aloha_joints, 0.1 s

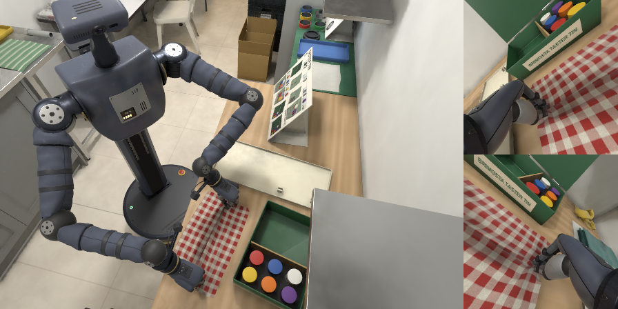R joints 50 33 -59 78 49 -53 13, 641 -164 16, -1 0 -100, 90 43 -1, 0, tips 14 37 125, 24 46 124, 5 49 125, -10 40 61, -21 40 55. L joints 75 26 -106 104 36 -86 116, 513 97 15, -1 -1 -100, -90 -43 1, 0, tips 15 -39 125, 24 -50 126, 6 -50 126, -10 -40 61, -21 -40 56. Torso joints 700. Base. Camera 874 -206 1002, -44 40 -81, 67 74 0
[1.303, 0.462, -1.856, 1.821, 0.624, -1.498, 2.022, 0.00, 0.015, -0.039, 0.125, 0.024, -0.050, 0.126, 0.006, -0.050, 0.126, -0.010, -0.040, 0.061, -0.021, -0.040, 0.056, 0.874, 0.582, -1.025, 1.369, 0.862, -0.931, 0.226, 0.00, 0.014, 0.037, 0.125, 0.024, 0.046, 0.124, 0.005, 0.049, 0.125, -0.010, 0.040, 0.061, -0.021, 0.040, 0.055, 0.700, 0.000, 0.000, 0.000]

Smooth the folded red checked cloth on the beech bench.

[1.300, 0.461, -1.858, 1.815, 0.625, -1.495, 2.020, 0.00, 0.019, -0.071, 0.110, 0.019, -0.034, 0.118, 0.005, -0.036, 0.117, -0.010, -0.040, 0.060, -0.021, -0.040, 0.054, 0.873, 0.580, -1.026, 1.360, 0.863, -0.928, 0.221, 0.01, 0.019, 0.070, 0.111, 0.019, 0.034, 0.118, 0.005, 0.035, 0.117, -0.010, 0.040, 0.058, -0.021, 0.040, 0.053, 0.700, 0.000, 0.000, 0.001]
